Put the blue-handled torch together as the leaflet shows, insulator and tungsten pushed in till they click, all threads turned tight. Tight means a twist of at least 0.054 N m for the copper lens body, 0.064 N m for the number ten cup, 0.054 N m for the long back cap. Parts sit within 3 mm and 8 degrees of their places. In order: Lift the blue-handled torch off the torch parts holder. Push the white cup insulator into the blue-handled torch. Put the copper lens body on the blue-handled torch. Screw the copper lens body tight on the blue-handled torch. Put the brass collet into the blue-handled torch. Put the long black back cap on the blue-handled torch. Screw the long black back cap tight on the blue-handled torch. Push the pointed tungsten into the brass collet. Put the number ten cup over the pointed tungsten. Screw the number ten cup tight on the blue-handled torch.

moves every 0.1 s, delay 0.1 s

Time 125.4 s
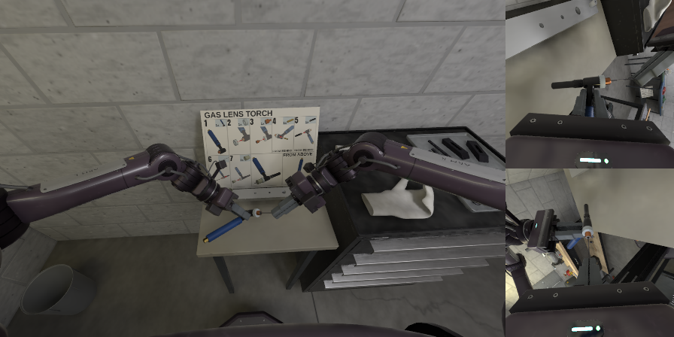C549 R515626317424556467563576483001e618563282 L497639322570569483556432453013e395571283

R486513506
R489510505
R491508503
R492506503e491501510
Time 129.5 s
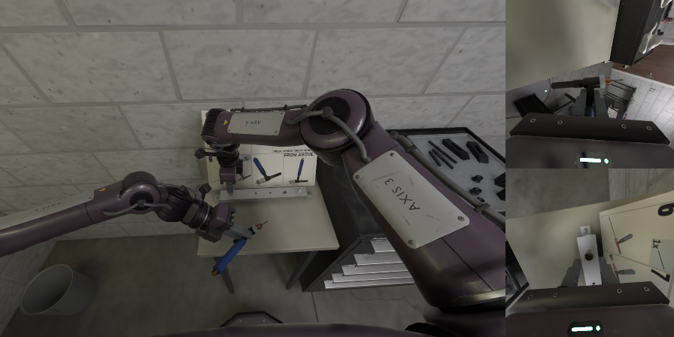C549 R482648356499600499497501600036e533547307 L499635305577563490563422502013e386575269

Re496509499
hold
R501500498
hold
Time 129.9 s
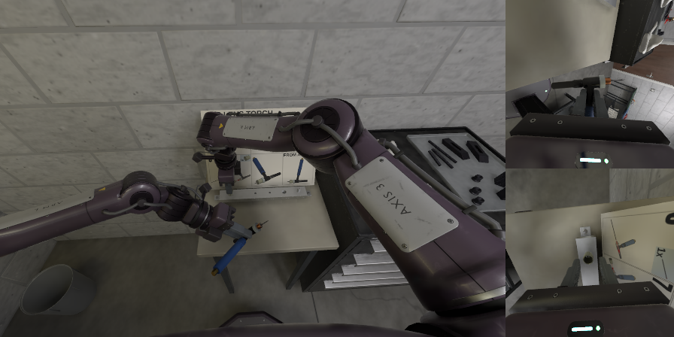C549 R481649356500600500495500600036e531550307 L499635305577563490563423501013e385575269

hold
hold
hold
hold
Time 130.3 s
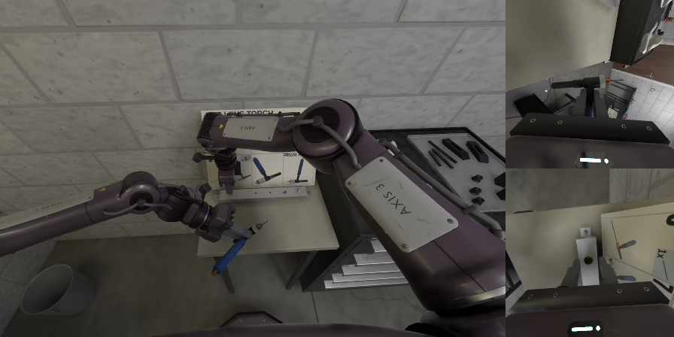C549 R481650356500600500495500600036e532550307 L499635305577563490563422501013e386575269

R502498498 L502499499
R503498498 L503499499
R503499498
hold
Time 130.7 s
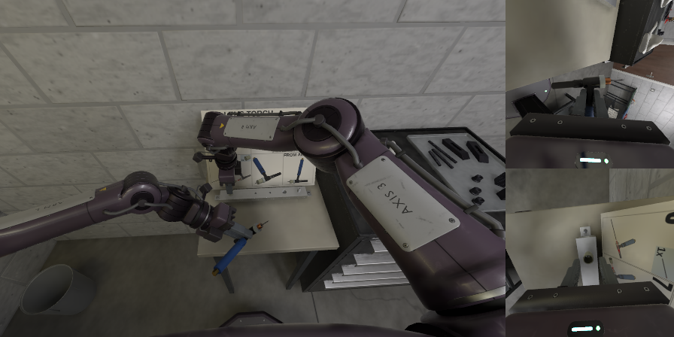C549 R481649356500600500495500600036e532549307 L500635305577563490563423501013e386575269

hold
R502504497e497509500
R502509497e497514499
R502513497e496516498 L501500499
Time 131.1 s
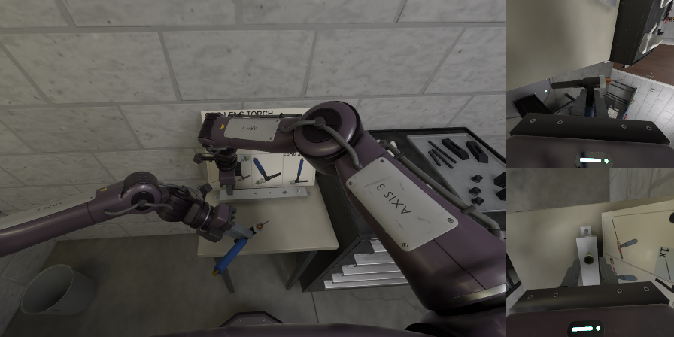C549 R481651356500600500495500600036e533551307 L500635305577563490563422501013e386575269

R502515497e494517498
R502511498
R502507498
L501499499
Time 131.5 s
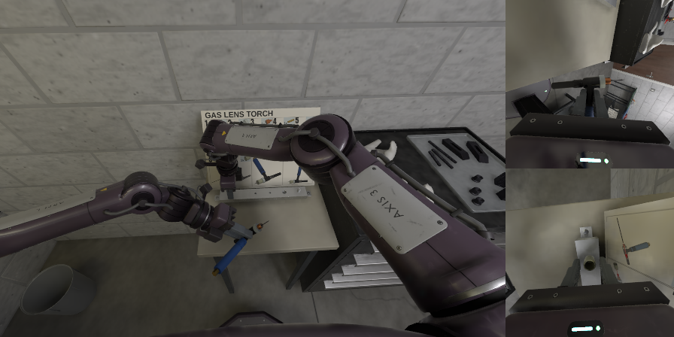C549 R482657356500600500495500600036e532556307 L500635305577563490563423501013e386575269

hold
R501499498500500499464
hold
hold
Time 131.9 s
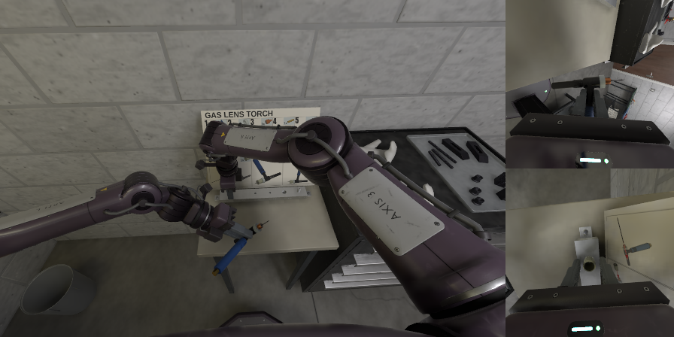C549 R481657356501600500495500600036e531557307 L500635305577563490563423501013e386575269

hold
hold
hold
hold
